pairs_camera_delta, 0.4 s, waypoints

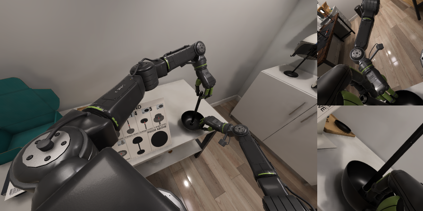R 275 139 725, -22 43 87, -57 -79 24, 0, tips 14 38 124, 24 51 125, 7 52 126, -10 43 56, -22 41 51. L 223 -54 606, 0 69 73, -57 -60 57, 11, tips 16 -34 124, 23 -59 124, 6 -61 125, -10 -43 56, -22 -42 51. Base. Head 37 46. Camera 673, 0 -69 -73

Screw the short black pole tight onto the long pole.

R: position x=+0 y=+0 z=+0 grip=+1 thumb thumb_x=+1 thumb_y=+11 thumb_z=-4 index index_x=-2 index_y=-6 index_z=-3 middle middle_x=-1 middle_y=-5 middle_z=-2 ring ring_x=+0 ring_y=+0 ring_z=+0 little little_x=+0 little_y=+0 little_z=+0 | L: position x=+0 y=+0 z=+0 rotation rx=+0.2 ry=-16.3 rz=-16.9 grip=+5 thumb thumb_x=+0 thumb_y=+3 thumb_z=+0 index index_x=+0 index_y=-3 index_z=+0 middle middle_x=+0 middle_y=-1 middle_z=+0 ring ring_x=+0 ring_y=+0 ring_z=+0 little little_x=+1 little_y=+1 little_z=+1 | base forward=+0 left=+0 turn_left=+0.0
